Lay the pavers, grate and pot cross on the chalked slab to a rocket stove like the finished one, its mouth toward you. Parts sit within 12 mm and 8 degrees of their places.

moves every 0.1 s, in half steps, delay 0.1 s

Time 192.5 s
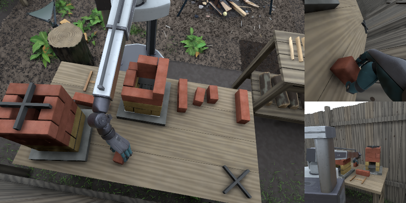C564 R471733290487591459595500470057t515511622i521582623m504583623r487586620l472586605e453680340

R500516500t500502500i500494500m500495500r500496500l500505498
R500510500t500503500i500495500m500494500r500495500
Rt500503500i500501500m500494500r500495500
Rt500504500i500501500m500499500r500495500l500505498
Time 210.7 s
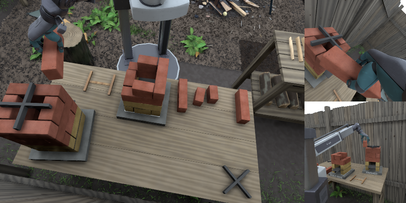C564 R417632363500600500402500479044t515516622i521575623m504575623r488575620l473575607e455591394

B506568499
B506567500
B506564500
B506560499
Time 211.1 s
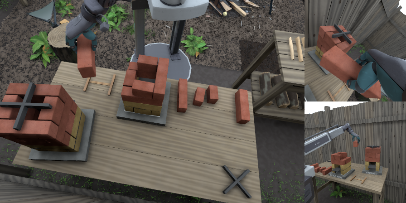C564 R447632366500600500402500479044t515516622i521575623m504575623r488575620l473575607e484591397

B505554499
B505548500
B504542500
B503533500
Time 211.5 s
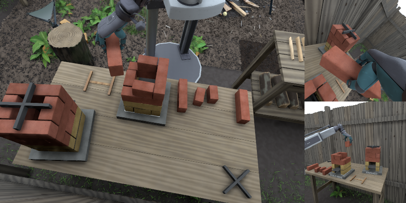C564 R471632369500600500402500479044t515516622i521575623m504575623r488575620l473575607e508591399

B502524500
B501515500
hold
hold
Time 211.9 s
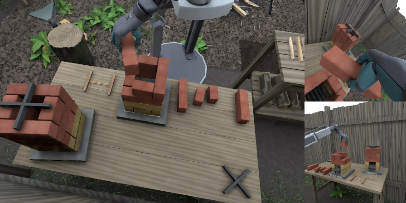C564 R483632370500600500402500479044t515516622i521575623m504575623r488575620l473575607e520591400

hold
Rm500490498r500495499l499498500
hold
hold
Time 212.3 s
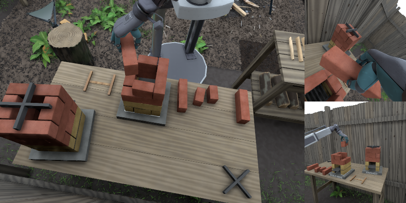C564 R482632370500600500402500479044t515516622i521575623m504575623r488575620l472575607e520591400

hold
R499500502500504500500
R497510503500510500500
R494524505500514500500
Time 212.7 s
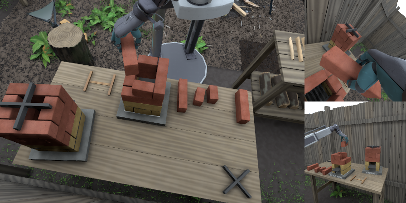C564 R482632370500600500402500480044t515516622i521575623m504575623r488575619l472575607e520592400

R493536504500520500500
R490548507502526501500
R487562509502530501500
R488574507500528500500
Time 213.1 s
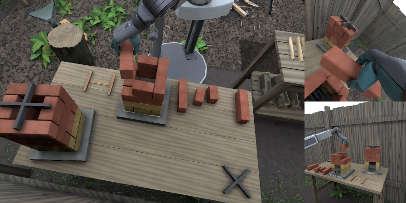C564 R480642371500600500400500495044t515516622i521575623m504576623r488575619l472575607e519600398

R490578505500522500500
R493574504502516501500
R497562503502510501500
R499542502
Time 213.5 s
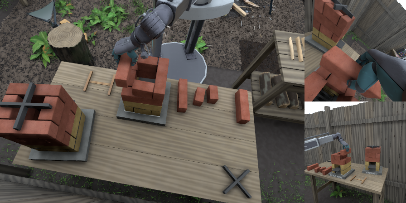C564 R477661373500600500401500513044t515516622i521575623m504576623r488575619l472575607e517616394

R502526501500502500500
R502508501
hold
hold
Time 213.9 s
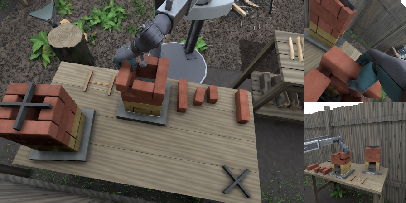C564 R477670373500600500401500516044t515516622i521575623m504576623r488575619l472575607e517623394

hold
R508500500
R515510498499500498500
R515514498497498497500
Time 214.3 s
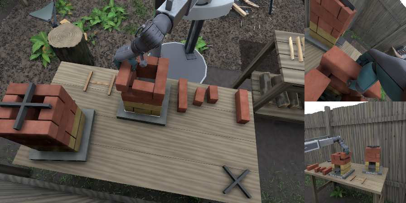C564 R477670373500600500401500516044t515516622i521575623m504576623r488575619l472575607e517624394

R513510499
R510504501
R506500500
hold
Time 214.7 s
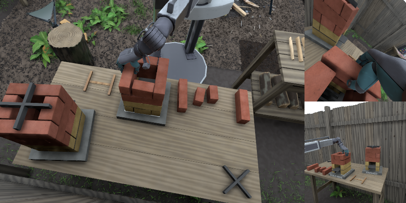C564 R480674373502600499401502515044t515516622i521575623m504576623r488575619l472575607e519627395

R502492499
hold
hold
Rt495511498i500506500m500508500r500508500l500507499
Rt493493500i500513500m500514501r501514500l501510498
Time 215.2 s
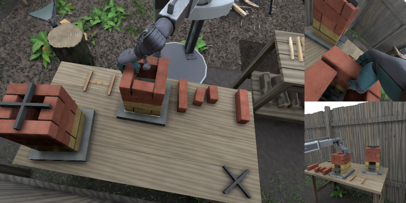C564 R480675372502600499401502515044t515516622i521575623m504576623r488575619l472575607e519628395

Ri499514499m501514501r502514500l503511497
Rt498490500i499514498m500515500r501514499l503509497
R501508498t498491499i500509498m500510499r499509499l499511496
Rt498491499i501505499m500505499r499505500l498507498
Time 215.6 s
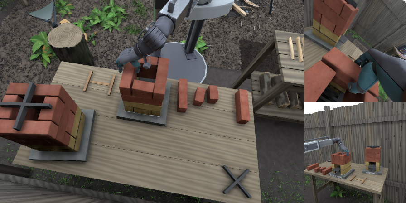C564 R480674373501600499401502515066t508510622i520590622m504591624r489591619l474587604e519627395

Ri501501500m500500499l498503499
hold
Rt499499500l500501500
Rl500500501
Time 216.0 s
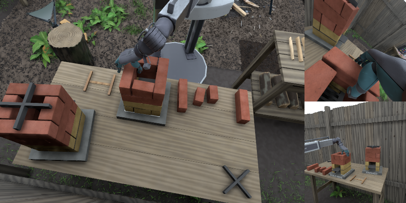C564 R480675373502600499401502515079t506501621i521595622m504595623r488596619l472593602e519627395

hold
Rl500501500
hold
hold
R501502498
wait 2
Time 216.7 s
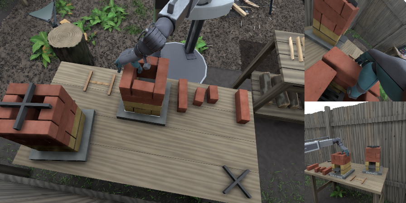C564 R480675373502600499401502515079t506501621i521595622m504595623r488596619l472595602e519628395

R501500498498500499500
hold
hold
R501486498t509502501i500497501m500497500r500497500l500497501
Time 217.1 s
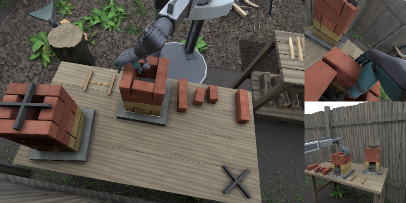C564 R480675372502600498401502515079t506501621i521595622m504595623r488596619l472595602e519628395

R501470498t509503501i500495501m500495500r500495500l500496502
R502452499t507503500l500497501
R509438498t503500500i500499500m499500500r500497500
R529426500502502501500t501509500i500495501m500498500l500499500
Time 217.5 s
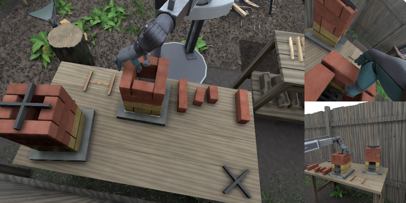C564 R480669372502600498401502515073t514504622i521591622m504591623r488592619l472591603e519622395

R552422498t500499500i500499500m500499500
R577442499500504500500t500501500i500498500m500499500
R594470500i500502500m500499500
R604492501502504501500
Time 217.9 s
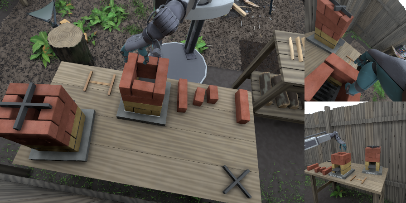C564 R491653373501600498401502517069t515506622i521588623m504590623r488591619l473590603e528610395

R606506499502504501500
R606516499502504499500
R604524501502504499500
R604530501501504498500
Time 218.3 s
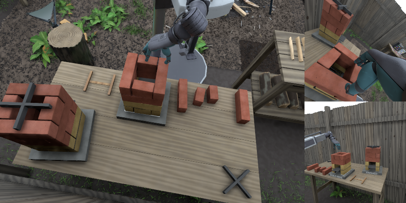C564 R514654373501600499402501520069t515506622i521590623m504590623r488591619l473590603e548610395

R602534500501504498500
R600538500502504499500
R600542500502504501500
R596548499500504500500
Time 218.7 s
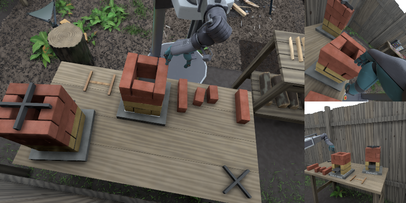C564 R537661374500600499403501523069t515506622i521590623m504590623r488591619l473590603e567616395

R594554500501504498500
R587560500502504499500
R584564499
R577570499501502498500
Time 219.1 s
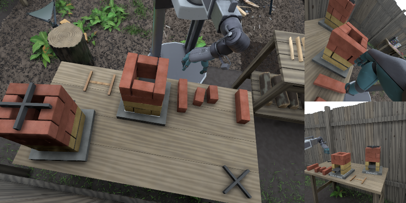C564 R557672374500600500403500526069t515506622i521590623m504590623r488591619l473590603e584626395

R568576501501504498500
R560586501
R550592500
R540596499501502498500
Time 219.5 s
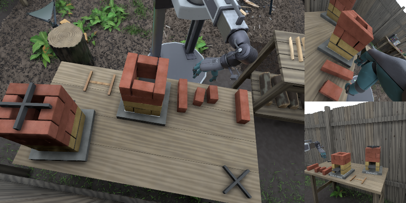C564 R573689374500600500404500528069t515506622i521590623m504590623r488591619l473590603e597640395

R532598499
R517590499
R508578500
R504558499
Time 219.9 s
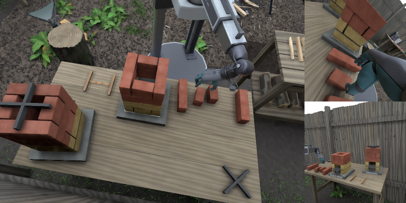C564 R580711374500600500404500529069t515506622i521590623m504590623r488591619l473590603e603658394

R501538498
R500520500
R500506500
hold
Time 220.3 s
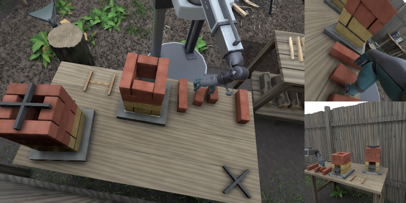C564 R581720374500600500404500529069t515506622i521590623m504590623r488591619l473590603e603666394

hold
hold
R498500499
R496500499
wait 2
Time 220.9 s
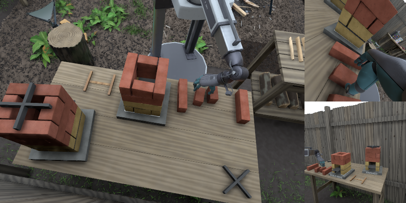C564 R581720374500600500404500529069t515506622i521590623m504590623r488591619l473590603e603666394

hold
R498512499i500499500r499497500l499504499
R496524499t500506500i500497501m500498500l500501500
R497526497t500501500i500499500m500499500r500499500l500504498
R499526498499500502500t500504500i500497501m500499500r500499500l500499500
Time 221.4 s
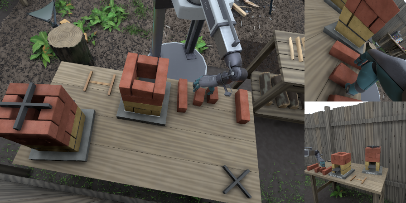C564 R580723374500600500404500529067t515507622i521589623m504589623r487589619l472593603e603668394

R499526498t500509500i500494501m500498500l500497501
R500526500t500499500i501500500m500499500l500500501
R500526500t500504499i500498500m500498499l500498501
R499526498t500494500i500503500m500500499l500496501
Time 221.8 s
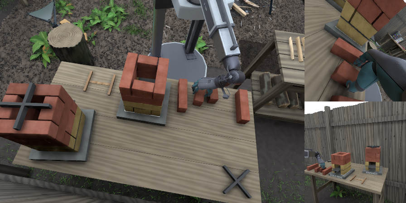C564 R580729374499600500404500529058t515513622i521584623m504587623r487588619l472592603e603673394

R499522498t500496500m500501500l500496501
R500518500l500498501
R500514500l500498501
R499510498
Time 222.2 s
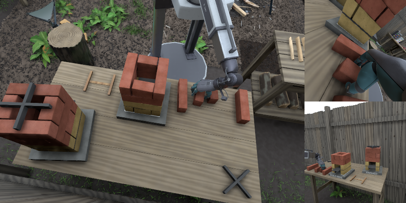C564 R580734374500600500404500529064t515508622i521587623m504588623r487588619l472588604e603677393

R499506498l500501500
hold
hold
R502502501501498498500t500502500m500498500r500498500l500499500
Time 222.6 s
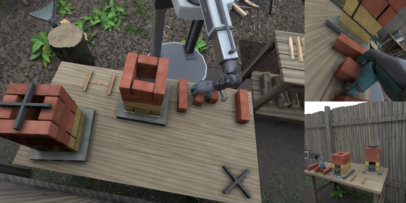C564 R580735374500600500404500529065t515508622i521587623m504588623r487588619l472589604e603678393

R504504499t500505500i500497500m500495500r500495500l500496501
Rm500495500r500495500l500497501
Ri500497500m500495500r500495500l499500500
Rt500502500i500496500m500495500r500495500l500499500
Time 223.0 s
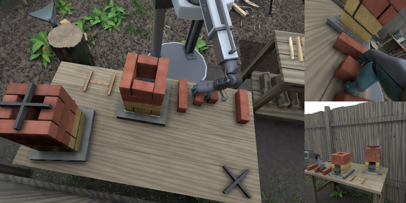C564 R581736374500600500404500528057t515512622i521585623m504583623r487583619l472586605e604679393

Ri500496500m500495500r500495500l500498501
Rt500502500m500495500r500495500l500501500
Rt500503500i500497500m500495500r500495500l500501500
Rt500503500i500496500m500499500r501500500l500497501
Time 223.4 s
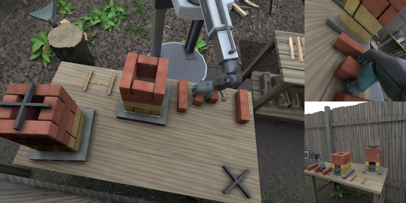C564 R581736374500600500404500528051t515514622i521581623m504578623r487578619l472586605e604679393

Rt500503500m500501500r500501500
Rt500498500i500496500l500496501
Rt500504499i500497500m500497499r500499500l500495501
Rt501514497i500492499m500494499r500498500l500492501
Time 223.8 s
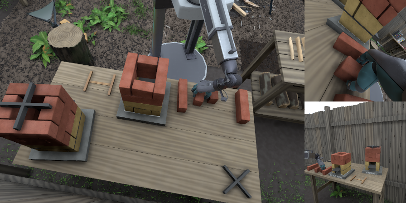C564 R581736374500600500404500528049t515515622i521578623m504579623r487579620l472582606e603679393

Rt502524494i500487498m500492498r500497500l500493501
Rt502525493i500486498m500491498r500496499
Rt501525493i500485498m500491498r500496499
R501498498l501497500
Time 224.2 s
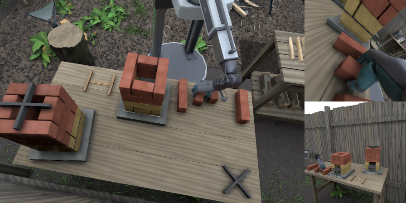C564 R581736374500600500404500528045t516517622i521577623m504577623r487577619l472576607e603679393

R501486498i499484498
R500470500
R498450499
R496428499
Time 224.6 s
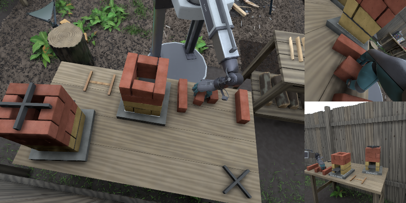C564 R581732374500600500404500528045t516517622i520577623m504576623r487576619l473575607e604676394

R496410499
R496398499t499526493i500485498
R494394498
R490394497
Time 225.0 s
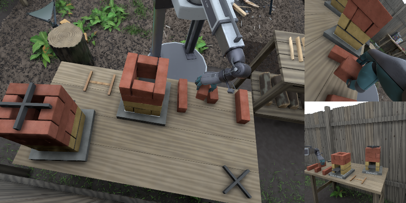C564 R580712374500600500404500528045t516517622i520576623m504576623r487576619l473575607e603661394

R488394497
R484394497
R478396498500498500500
R474398497
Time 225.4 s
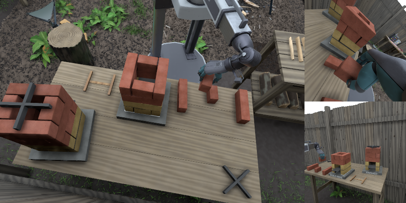C564 R578688374501600500404500527045t516517622i520576623m504576623r487576619l473575607e601642394

R470402496500498500500
R462404493
R448410491499498502500t498526492l500499500
R438420491499496502500
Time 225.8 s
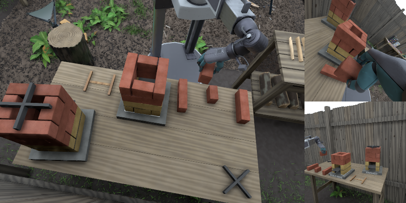C564 R570667373501600500403501526045t516517622i520576623m504576623r487576619l473575607e595623394

R426434489500496500500
R414448488500496500500
R404470487499494502500
R398486487499494502500
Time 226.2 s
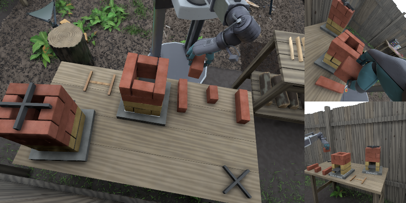C564 R553654370501600500403501523045t514516622i520576623m504576623r487576619l472576607e582611392

R396494487499494502500
R400496486499494502500
R408496486499494502500
R420496489
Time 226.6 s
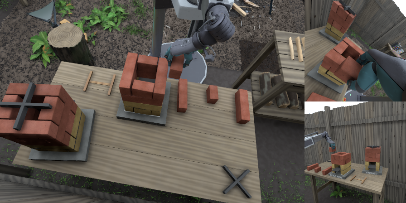C564 R530653368500600500402500518045t514516622i520576623m504576623r487576619l472576607e563610391

R442496492499498502500
R462498493500498500500
R480498496
hold
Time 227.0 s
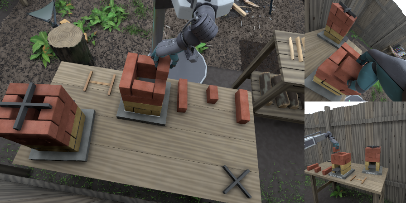C564 R518653366500600500401500516045t514516622i520576623m504576623r487576619l472576607e552609389

R502496499499500502500
R502496499
R500500500
R500510500
